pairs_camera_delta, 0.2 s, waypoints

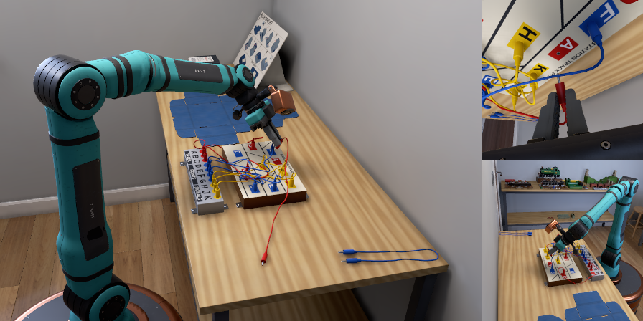R 114 -61 1450, 56 80 21, 36 -47 81, 10. Camera 1604, 1 -86 -51

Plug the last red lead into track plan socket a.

position x=+4 y=+22 z=+18 rotation rx=-0.7 ry=+2.3 rz=-1.3 grip=-10
